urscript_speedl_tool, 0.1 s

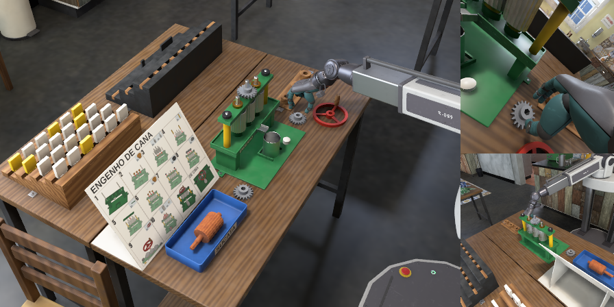R 247 1264 1511, 0 100 0, -86 0 51, 44, tips 15 18 122, 24 77 123, 6 77 123, -8 31 78, -18 32 70. Base. Camera 1324, 0 70 71, 100 0 0

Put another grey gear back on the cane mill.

speedl(in_tool([0.002, 0.000, 0.050, 0.03, -0.02, 0.04]), a=5)
rq_move(132)
set_thumb([0.000, 0.000, 0.000])
set_index([0.000, 0.000, 0.000])
set_middle([0.000, 0.000, 0.000])
set_ring([0.000, 0.000, 0.000])
set_little([0.000, 0.000, 0.000])
set_base([0.000, 0.000, 0.00])
